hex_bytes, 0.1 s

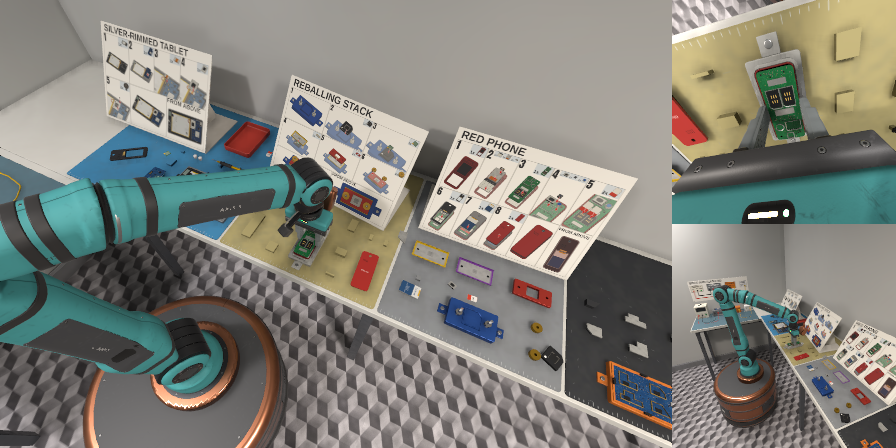R -30 747 468, 0 100 0, -91 0 40, 43. Camera 780, 5 82 57, 100 -6 0

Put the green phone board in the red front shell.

80180280C800800800A49
